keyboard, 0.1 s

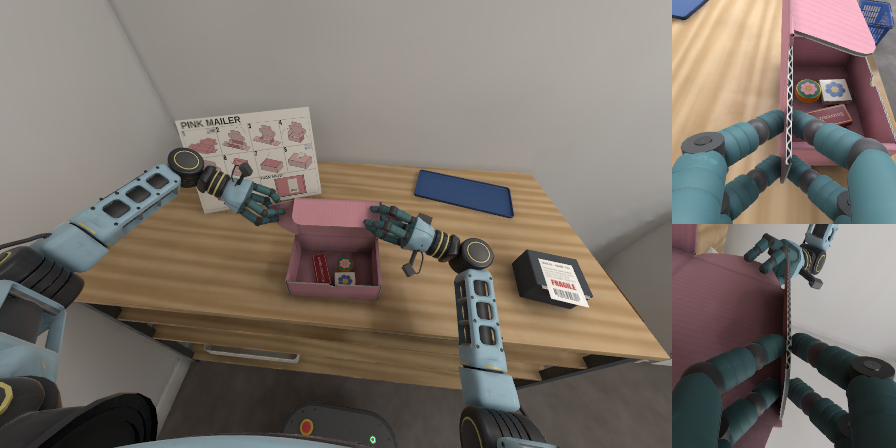R 84 391 368, -91 -13 39, -4 -91 -41, 1, tips 19 -6 130, 19 11 131, -19 8 131, -19 -10 131. L -149 430 423, 82 58 -5, -5 -1 -100, 0, tips 19 7 130, 19 -5 130, -19 -7 129, -19 6 129. Base. Head 8 48. Camera 1395, 0 74 67, 100 0 0

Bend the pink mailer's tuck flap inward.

R> d3 r7 s1 k9 j1 z19 thumb 0 -7 1 index 0 6 0 middle 0 8 0 ring 0 -6 0
